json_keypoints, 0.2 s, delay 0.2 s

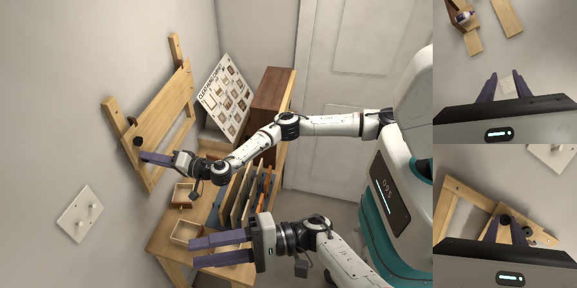R 815 -161 401, 96 -28 0, 11 37 92, 29. L 593 184 474, 98 19 0, 5 -27 96, 44. Base. Camera 470 421 1040, 13 -70 -70, -99 -7 -11
{"right": {"points": [699.5, -127.7, 400.8, 812.2, -169.9, 378.1, 817.5, -151.7, 423.2]}, "left": {"points": [474.9, 160.7, 473.7, 594.3, 175.2, 504.7, 591.0, 192.6, 443.2]}, "base": [0.0, 0.0, 0.000]}

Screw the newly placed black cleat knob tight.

{"right": {"points": [700.5, -124.9, 402.2, 818.7, -148.2, 384.3, 812.9, -167.9, 421.3]}, "left": {"points": [475.0, 161.1, 473.9, 594.4, 175.7, 504.9, 591.1, 193.1, 443.4]}, "base": [0.2, 0.0, 0.000]}
